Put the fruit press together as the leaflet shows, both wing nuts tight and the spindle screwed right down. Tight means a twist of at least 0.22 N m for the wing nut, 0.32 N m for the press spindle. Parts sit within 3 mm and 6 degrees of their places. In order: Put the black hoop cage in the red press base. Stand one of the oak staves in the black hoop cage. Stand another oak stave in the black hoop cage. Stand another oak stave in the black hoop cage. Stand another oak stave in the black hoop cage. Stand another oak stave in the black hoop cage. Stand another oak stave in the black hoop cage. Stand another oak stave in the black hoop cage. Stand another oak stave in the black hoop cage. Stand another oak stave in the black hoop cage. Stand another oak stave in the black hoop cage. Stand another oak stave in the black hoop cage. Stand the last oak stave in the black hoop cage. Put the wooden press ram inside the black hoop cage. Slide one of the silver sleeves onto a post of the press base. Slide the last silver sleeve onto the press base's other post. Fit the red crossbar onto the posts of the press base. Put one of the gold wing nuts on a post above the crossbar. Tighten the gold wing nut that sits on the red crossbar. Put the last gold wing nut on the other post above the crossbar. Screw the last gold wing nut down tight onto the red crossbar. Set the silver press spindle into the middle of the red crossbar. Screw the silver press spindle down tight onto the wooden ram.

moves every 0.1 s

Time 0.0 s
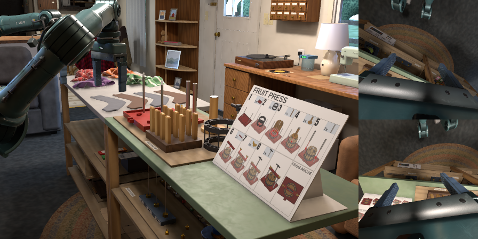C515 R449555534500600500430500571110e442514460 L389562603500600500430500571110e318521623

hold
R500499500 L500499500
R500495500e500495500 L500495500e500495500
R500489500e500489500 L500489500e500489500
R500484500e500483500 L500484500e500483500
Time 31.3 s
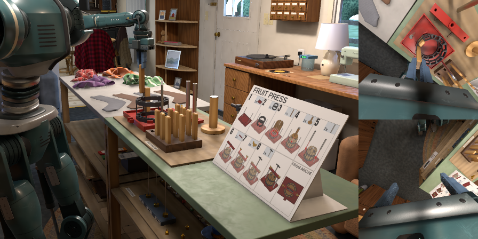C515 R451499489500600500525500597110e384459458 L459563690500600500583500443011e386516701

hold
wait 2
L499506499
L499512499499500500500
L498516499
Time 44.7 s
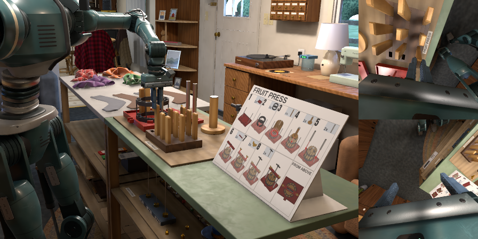C515 R451499489500600500525500597110e384459458 L481587614501600500409501458011e454511681

L494455517500507500500
L490461529501509500500
L486472539501509501500
L484479545500509501500
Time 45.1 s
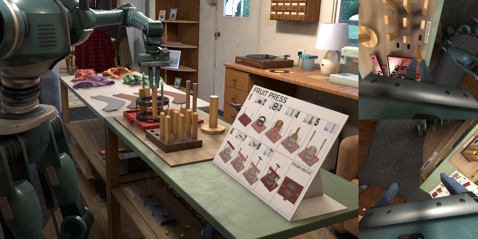C515 R451499489500600500525500597110e384459458 L477571625501600500405501469011e442507691

L483484548500509500500
L482485549501510500500
L482485549501510500500
L482485548501509500500e448515510
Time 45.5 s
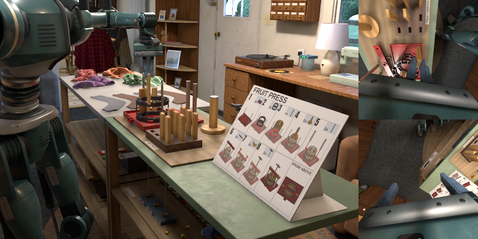C515 R451499489500600500525500597110e384459458 L470564645501600500402501483011e419512701

L482485548501509500500e450517506
L483485549501509501500e456516502
L483485549501509501500
L483487548501509500500e462505497
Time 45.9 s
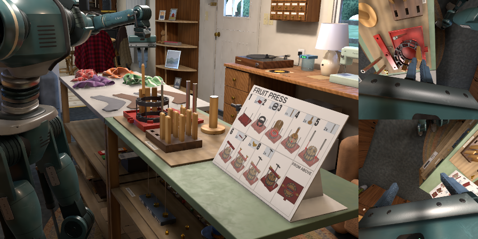C515 R451499489500600500525500597110e384459458 L462558666500600500400500496011e399518702

L484493544501509500500e462495497
L486501538501508501500e468488497
L492512525501506501500e478487498
L497519511500504500500e489493498
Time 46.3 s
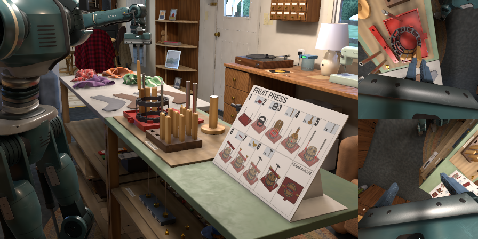C515 R451499489500600500525500597110e384459458 L457558681500600500400500507011e386515701

L500516503e496496499
L500509501e499498499
L499504500
hold
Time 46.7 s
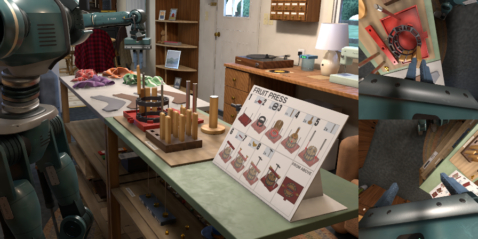C515 R451499489500600499525500597110e384458457 L457563682500600500400500509011e385514701

hold
L501500500
hold
hold
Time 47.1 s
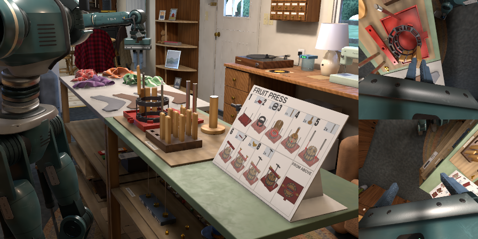C515 R451499489500600500525500597110e384458457 L457563682500600500400500509011e385514701

hold
L499506499
L498512499
L499516499
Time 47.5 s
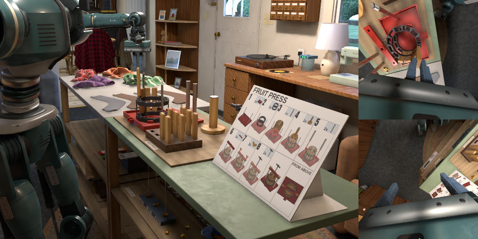C515 R451499489500600500525500597110e384458457 L456566681500600500400500509011e384514701

L499519500
L500525500
L500531500500500500500e504501500
L500533500e503502501
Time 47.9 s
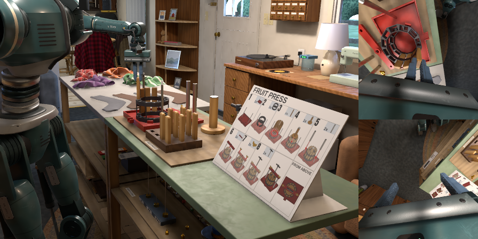C515 R451499489500600500525500597110e384458457 L456578681500600500400500509011e385513701

L500533500e504501501
L500528500e506501501
L500521499
L500515499
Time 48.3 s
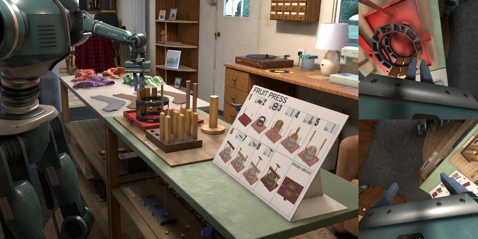C515 R451499489500600500525500597110e384459458 L456589681500600501400500509011e387514701

L500509499
L500504500
hold
hold
L500500500500500500513
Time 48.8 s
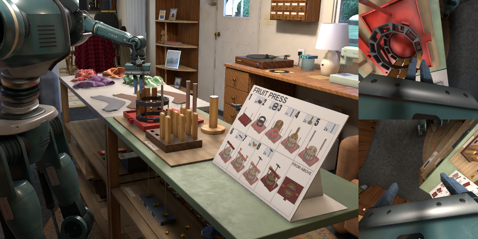C515 R451499489500600500525500597110e384459458 L456590681500600500400500509011e388513702

hold
hold
hold
L500495500
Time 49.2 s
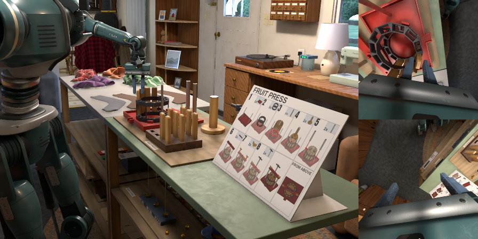C515 R451499489500600500525500597110e384459458 L456590681500600500400500509024e388513702

L500486500
L502476495500498500506
L504469487500495500500e501503500
L510473474500492500500
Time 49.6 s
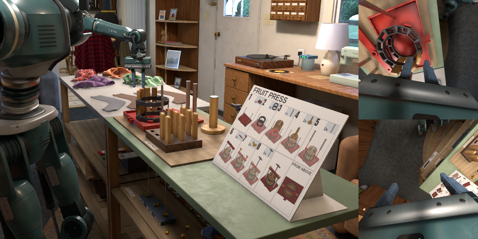C515 R451499489500600500525500597110e384459458 L457581679500600501400500505030e387514701

L516488459500491500500
L521500450500490501500
L524504448499490501500
L526504449499490500500
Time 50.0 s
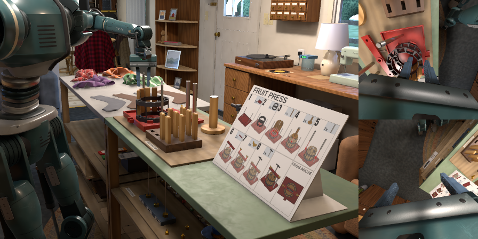C515 R451499489500600499525500597110e384459458 L465579660499600501400500491030e405513703

L527504450500489499500
L530504452500489499500
L532504453499489500500
L534503454499489500500e560495475
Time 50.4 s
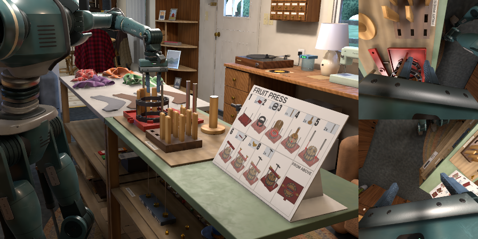C515 R451499489500600499525501597110e384459458 L477580640500600501403500476030e431512696

L536503455499490500500e557495471
L535509460500490499500e549498470
L530520468500490499500e540503470
L520527478500492500500
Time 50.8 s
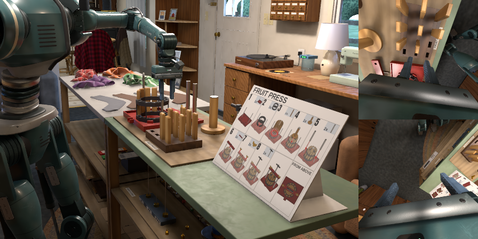C515 R451499489500600500525500597110e384459458 L491584623500600501408500462030e452511683

L509530490499495500500
L502525498
L500516501
L499507501
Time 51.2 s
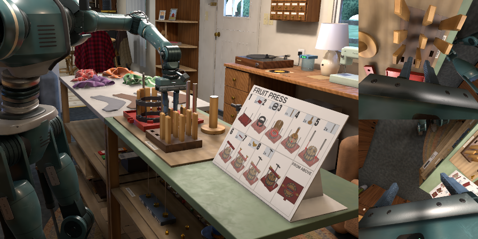C515 R451499489500600500525500597110e384459458 L494594620500600500409500458030e456514679

L500502501
hold
hold
L500500500500500500470
